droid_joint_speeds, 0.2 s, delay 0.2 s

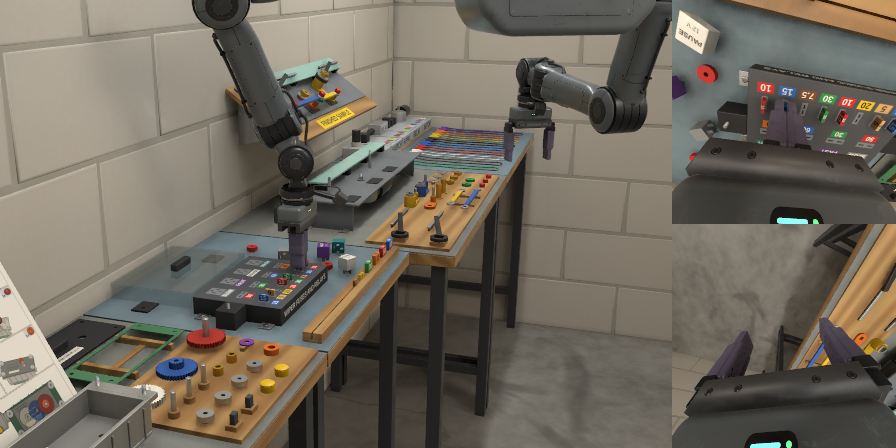R joints 13 0 -4 88 3 -101 2, 504 -218 175, 0 0 -100, 0 100 0, 94. L joints 21 79 -90 108 -24 -26 160, 162 429 58, 0 -1 -100, -86 52 0, 4. Torso joints 677. Base. Camera -1393 677 610, 94 -20 -29, -21 -98 0

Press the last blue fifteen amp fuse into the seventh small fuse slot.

[0.00, 0.00, 0.00, 0.01, 0.00, -0.01, 0.00, 0.00, -0.04, -0.11, -0.01, -0.14, 0.06, 0.02, -0.03, 1.00, -0.001, 0.000, 0.000, 0.00]
